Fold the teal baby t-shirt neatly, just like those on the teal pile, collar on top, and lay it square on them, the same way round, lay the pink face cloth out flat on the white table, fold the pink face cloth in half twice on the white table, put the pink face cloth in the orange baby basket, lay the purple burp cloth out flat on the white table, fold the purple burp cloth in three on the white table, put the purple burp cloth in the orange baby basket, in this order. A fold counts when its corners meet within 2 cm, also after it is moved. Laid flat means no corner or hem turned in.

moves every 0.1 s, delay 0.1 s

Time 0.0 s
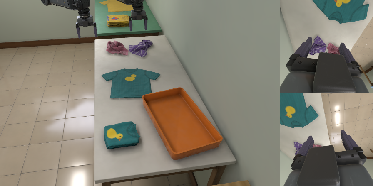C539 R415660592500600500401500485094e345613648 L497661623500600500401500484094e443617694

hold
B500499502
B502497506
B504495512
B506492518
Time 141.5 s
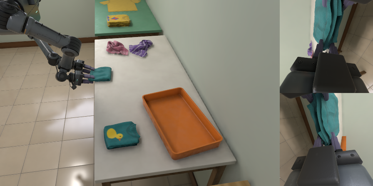C539 R419732574589533532534406505025e405647533 L415732600594534497466594495024e301676649

R501500500500500500493
L500500500500500500493
R500500500500500500493
L500500500500500500496
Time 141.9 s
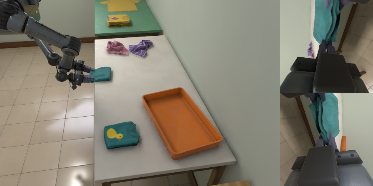C539 R419732574589533532534406505012e405647533 L415732600594534497466594495011e301676649

R500500500500500500496
L499500500500500501497
hold
hold
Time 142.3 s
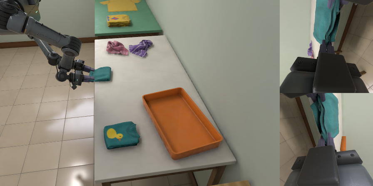C539 R419732574589533532533406505010e405647533 L415732600594534497466594495007e301676649

R499501499500500501497
hold
R500500500500500500497
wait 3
R499499500499500501495 L499500500
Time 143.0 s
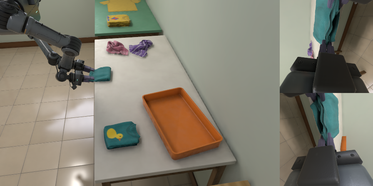C539 R419732573589533532534406505009e405647533 L415732600594534497466594495007e301676649

R500498500 L499499500500500501500
R500497500500500502500 L500497500500500502500
R500496500500500502500 L500496500500500502500
R501495500500500502500 L501495500499500502500
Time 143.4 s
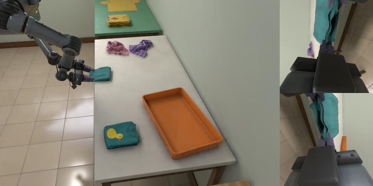C539 R419731573588535532536407506009e406646533 L415731600594535497465593495007e300676650

R501495500500500502500e507490499 L501494500499500503500
R501493501499500503500e508488499 L502492500499500503500
R502491501499500503500e509487498 L502491500499500503500
R503490500499500504500 L502490501500500504500
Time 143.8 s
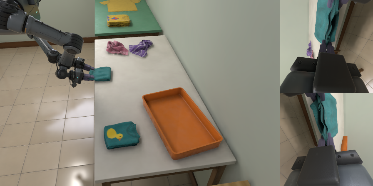C539 R419729574587539532539408506009e409642532 L415729600592539497461592494007e300676651

R503488500499500505500 L503488501500500505500
R504485501499500508500 L505485500499500508500
R506484501499500511500 L506483501498500511500
R507484501498500510500 L507483502498499510500
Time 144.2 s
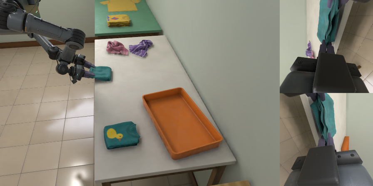C539 R420723574583547531547412507009e414633532 L416724600588547496453588493007e300676652

R507485500498501509500e515454502 L507485502498499509500
R506486500498501509500e517454488 L506486500498500509500
R509483500498500511500e513449488 L509483499498500510500
R511479503498499513500e509441495 L512479502498500513500
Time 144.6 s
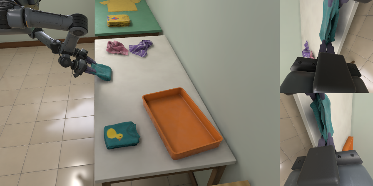C539 R423717574575559529559420509009e421614533 L419717601580560495440580490007e302676651

R513477503498500515500e505441490 L514478503498500514500
R514479502497500515500e503451479 L514479503498500514500
R514481502498500514500e502463470 L513481502498500514500
R514482503498500514500e501473464 L514483501498500514500
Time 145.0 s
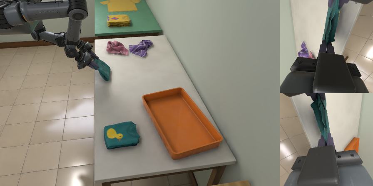C539 R429707575561574527574434512009e423590527 L425707602567574493426566488007e312680646

R513483503498500514500e501483463 L514484502498500514500e548502500
R513485502498500513500e500491466 L513485502498500513500
R511488501498500511500e499496471 L510487501498500512500
R508489502499500510500e499501476 L508490502499500511500
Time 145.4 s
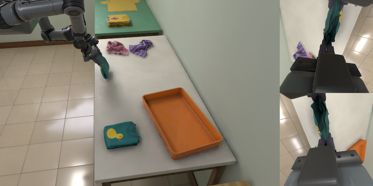C539 R435700576545586524586451514009e424582512 L431700603551586490414549486007e332680646

R507490501499500509500e499502480 L507491503499500509500
R506492500499500508500e499501486 L506493501499500508500
R504495500499500507500e500504492 L504494500499500507500
R504495501499500506500e500504493 L504494501499500506500
